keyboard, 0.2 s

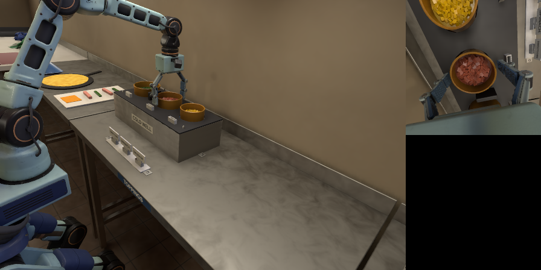R -109 375 994, 0 100 0, -73 1 -68, 124. Base. Camera 509, 4 47 88, 100 -8 0

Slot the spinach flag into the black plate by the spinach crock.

> r17
